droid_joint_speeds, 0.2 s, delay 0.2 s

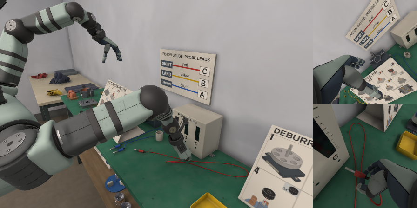R joints 113 26 39 82 51 -2 78, 613 -266 47, 49 39 -78, -12 -86 -50, 3, tips 15 28 90, 15 48 92, 5 38 52, -9 36 47. L joints 155 14 52 70 70 -36 -37, 543 148 450, 0 0 -100, -100 0 0, 81, tips 13 10 103, 18 -89 104, 3 -89 105, -11 -90 102. Torso joints 742. Base. Camera 42 -616 570, 68 63 -38, 68 -74 0

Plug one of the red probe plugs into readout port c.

[0.00, 0.00, 0.01, 0.01, 0.00, 0.02, 0.03, 1.00, 0.000, -0.023, 0.012, -0.002, 0.014, 0.011, 0.000, 0.000, 0.000, 0.000, 0.000, 0.000, 0.00, 0.00, 0.00, 0.00, 0.00, 0.00, 0.00, 0.00, 0.000, 0.000, 0.000, 0.000, 0.000, 0.000, 0.000, 0.000, 0.000, 0.000, 0.000, 0.000, 0.000, 0.000, 0.000, 0.00]
